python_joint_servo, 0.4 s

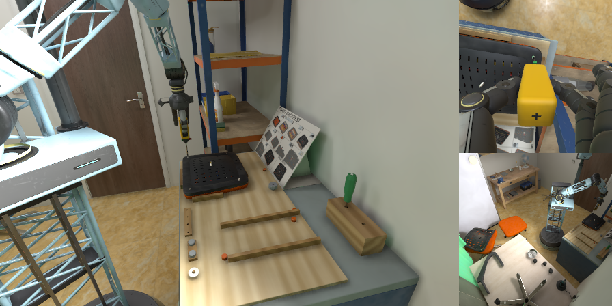R joints -76 48 40 99 -40 46 -13, -104 679 223, -2 2 -100, -84 54 3, 35, tips 0 -31 175, 30 96 176, 0 27 177, -30 95 176. Torso joints 688. Base. Camera 798 -8 588, -60 68 -43, 77 64 -5
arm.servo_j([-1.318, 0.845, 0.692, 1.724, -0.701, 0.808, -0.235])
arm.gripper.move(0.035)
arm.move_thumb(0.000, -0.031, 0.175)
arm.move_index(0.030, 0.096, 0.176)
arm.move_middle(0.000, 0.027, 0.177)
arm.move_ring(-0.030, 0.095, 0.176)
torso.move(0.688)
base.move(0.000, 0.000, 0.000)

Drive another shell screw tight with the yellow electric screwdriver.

arm.servo_j([-1.284, 0.822, 0.729, 1.701, -0.681, 0.858, -0.313])
arm.gripper.move(0.020)
arm.move_thumb(0.000, 0.002, 0.162)
arm.move_middle(0.000, -0.022, 0.150)
arm.move_ring(-0.030, 0.095, 0.177)
